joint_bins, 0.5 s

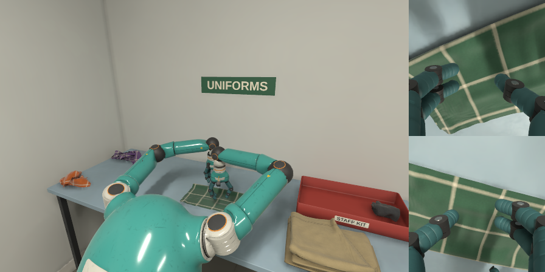R joints 137 59 -83 111 106 -88 -30, 467 -73 87, 7 -1 -100, -36 93 -3, 43, tips 0 -31 146, 12 29 147, -12 29 146. L joints 131 41 -76 76 -82 95 -47, 584 22 83, 6 1 -100, -35 -94 -3, 42, tips 0 30 146, 12 -29 147, -12 -29 146. Torso joints 303. Base. Camera -437 -462 735, 84 44 -32, 46 -89 -3

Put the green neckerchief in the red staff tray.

125 106 124 107 132 132 182 87 128 128 128 128 128 128 128 128 128 129 94 124 74 131 129 165 84 128 128 128 128 128 128 128 128 128 128 128 128 128
